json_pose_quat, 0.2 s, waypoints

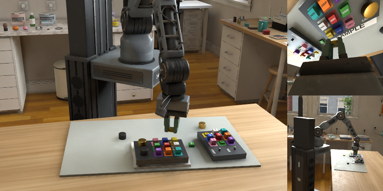R 354 -356 888, 0 0 -100, -98 -17 0, 17. Base. Camera 664 -1268 1392, -38 84 -38, 91 41 1
{"arm": {"position": [0.354, -0.356, 0.888], "rotation": [0.002, 0.766, -0.643, 0.001], "gripper": 0.017}, "base": [0.000, 0.000, 0.000]}

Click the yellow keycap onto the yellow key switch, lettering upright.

{"arm": {"position": [0.381, -0.328, 0.887], "rotation": [0.000, 0.650, -0.760, 0.001], "gripper": 0.000}}
